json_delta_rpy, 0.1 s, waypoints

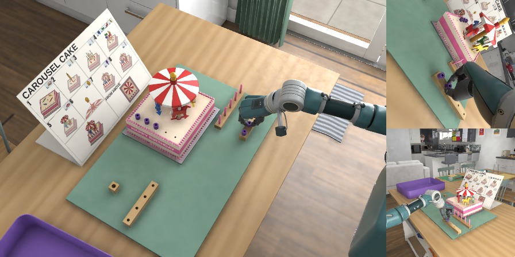R 469 -304 50, 6 -20 -98, 94 35 -1, 2, tips 15 35 124, 16 60 125, 6 44 67, -9 40 59, -21 39 54. Base. Camera 225 450 1143, 29 -48 -82, -86 -52 0

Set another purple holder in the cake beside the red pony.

{"arm": {"position": {"x": 10.2, "y": 8.9, "z": 48.5}, "rotation": {"roll": 0.0, "pitch": -0.1, "yaw": 0.5}, "grip": 0.00, "thumb": {"thumb_x": 1.7, "thumb_y": 12.0, "thumb_z": -4.1}, "index": {"index_x": 1.7, "index_y": -11.8, "index_z": -3.8}, "middle": {"middle_x": 0.0, "middle_y": 0.5, "middle_z": -3.2}, "ring": {"ring_x": 0.0, "ring_y": 1.0, "ring_z": -1.6}, "little": {"little_x": -0.1, "little_y": 1.4, "little_z": -2.0}}, "base": {"forward": 0.0, "left": -0.2, "turn_left": 0.0}}
